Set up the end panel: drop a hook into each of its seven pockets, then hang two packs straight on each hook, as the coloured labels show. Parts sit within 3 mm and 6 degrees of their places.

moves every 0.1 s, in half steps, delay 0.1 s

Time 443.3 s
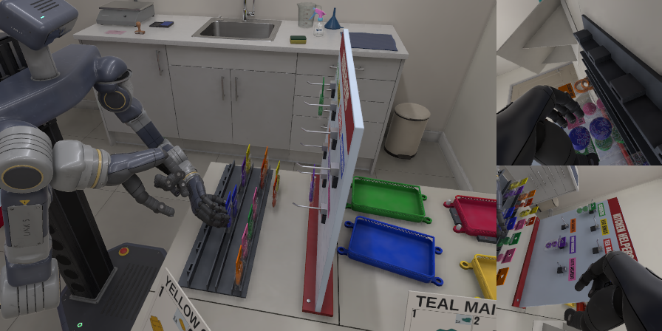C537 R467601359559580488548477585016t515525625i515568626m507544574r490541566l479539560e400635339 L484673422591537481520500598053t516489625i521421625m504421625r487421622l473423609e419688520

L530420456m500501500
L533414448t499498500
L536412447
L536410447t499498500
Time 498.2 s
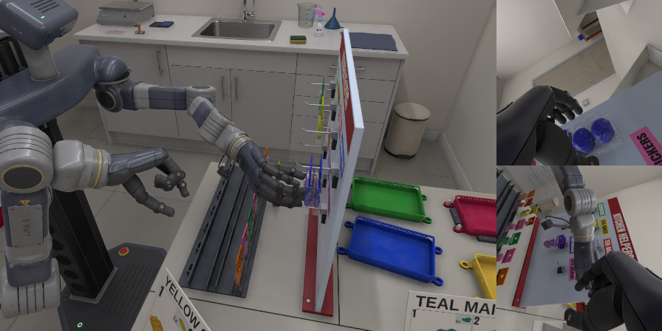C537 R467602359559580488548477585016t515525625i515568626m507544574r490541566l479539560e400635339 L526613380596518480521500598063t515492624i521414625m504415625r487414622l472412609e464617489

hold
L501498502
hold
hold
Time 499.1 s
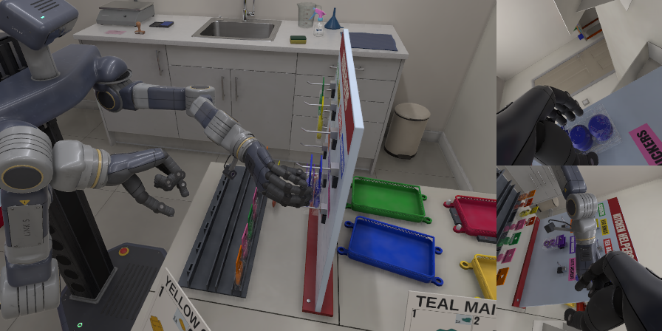C537 R467601359559580488548477585016t515525625i515568626m507544574r490541566l479539560e400635339 L529613380596518480521500598055t516487624i521418625m504418625r487418622l472412609e463617488

Li500503500
Lm500502500
L497498504m501503500
Li501502500
hold
Lt500497500
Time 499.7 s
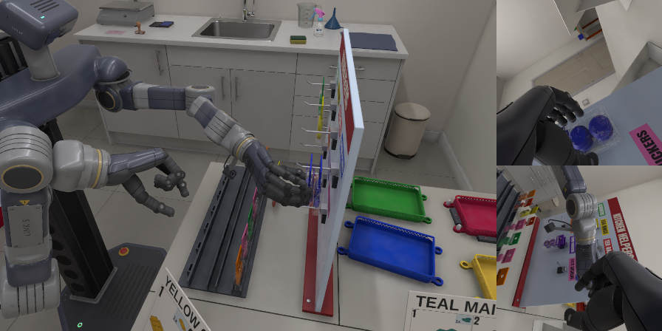C537 R467601359559580488548477585016t515525625i515568626m507544574r490541566l479539560e400635339 L528613380596518480521500598054t516488625i521420625m504420625r488419622l472412609e463617488

hold
hold
L496498502501500502500
L496496500500500504500
L494494501
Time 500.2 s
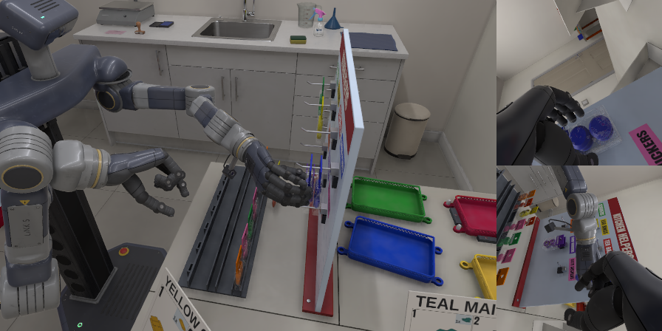C537 R467601359559580488548477585016t515525625i515568626m507544574r490541566l479539560e400635339 L528613380596519480521500598053t515488625i522420625m505420625r488419622l472412609e463616488

L495494503499500503500
L497498504
L499502503
hold
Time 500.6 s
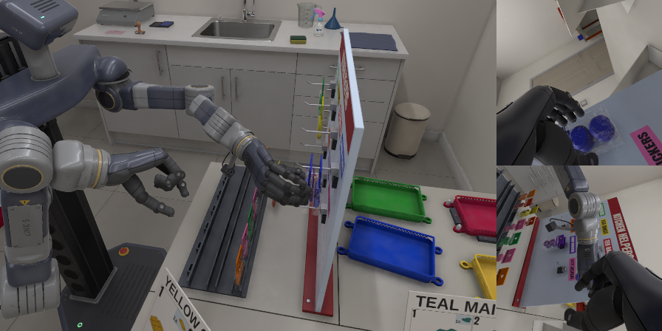C537 R467601359559580488548477585016t515525625i515568626m507544574r490541566l479539560e400635339 L528613379596521480520500598053t515488625i522420625m505420625r488419622l472412609e463616488

L496500502
hold
hold
Lt500499500i499500500m499500500
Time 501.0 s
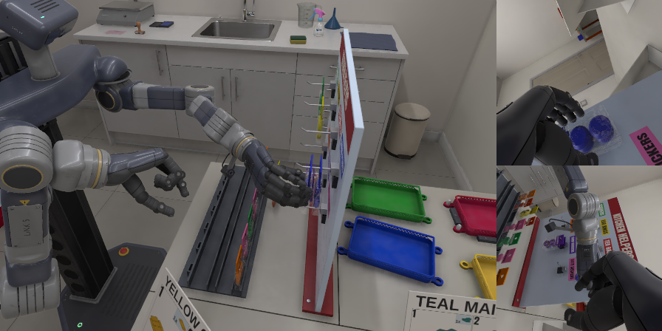C537 R467601359559580488548477585016t515525625i515568626m507544574r490541566l479539560e400635339 L528613379596521480520500598053t515488625i522420625m505420625r488419622l472412609e463616488

Li499500500m499500500
Lt500501500i500499500m500499500r500499500l500499500
Lt500502500i501498500m501498500r500497500
Lt500504500i501496500m501496500r500496500l500497499
L495498504t500504500r500496500
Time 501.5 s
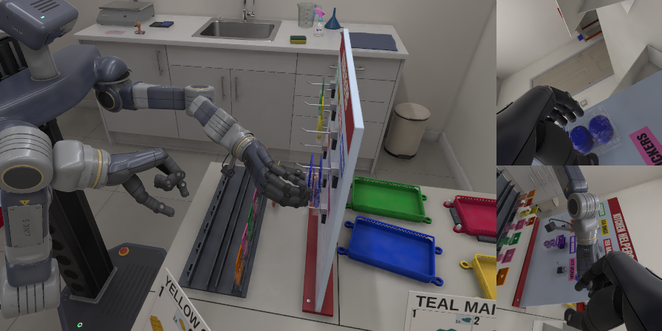C537 R467601359559580488548477585016t515525625i515568626m507544574r490541566l479539560e400635339 L528613379596521480521500598056t515490625i522419625m504419625r488418622l472411609e463616488

L483498506t500502500i500497500m500496500l500500499
L469498510i499498500l499499500e504496513
L457498512m499499500e505496515
L452498512e504506513
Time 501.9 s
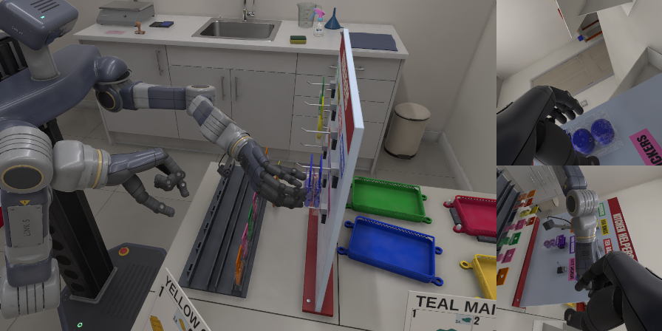C537 R467602359559580488548477585016t515525625i515568626m507544574r490541566l479539560e400635339 L526613380596521480521500598063t515493625i522415625m505415625r488414622l473412609e464616490

L457500512
L467498509
L483498506
hold
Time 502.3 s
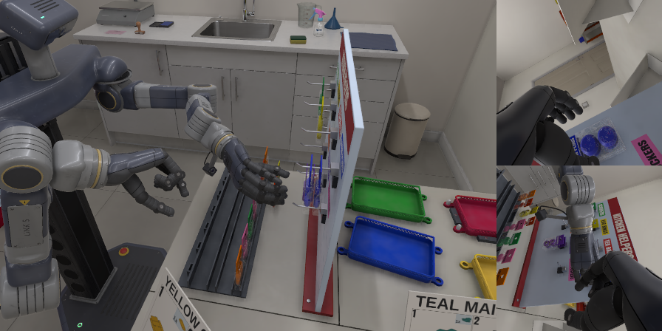C537 R467601359559580488548477585016t515525625i515568626m507544574r490541566l479539560e400635339 L516613382596521480521501598063t515493625i521414625m504414625r488414622l472410609e464617493

hold
Lt500504500i500496500m500496500r500496500l501498499
L496498502t500512500i500487500m500487500r500487500l500492497
Lt500519499i500481499m500480500r500482500l500487494
Lr500487499
